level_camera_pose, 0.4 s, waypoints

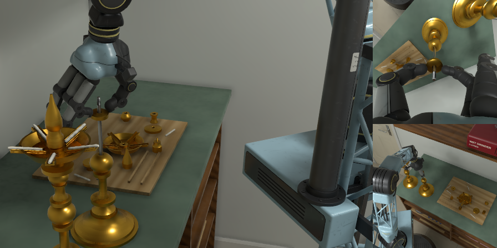R -176 449 1002, -12 98 14, -76 0 -64, 31, tips 0 -29 159, 30 108 170, 0 25 161, -30 95 176. Base. Camera 756, 1 43 90, 100 -3 0
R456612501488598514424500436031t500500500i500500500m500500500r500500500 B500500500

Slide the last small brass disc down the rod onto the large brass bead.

R456620500475592529423499436016t500516492i500501500m500476487
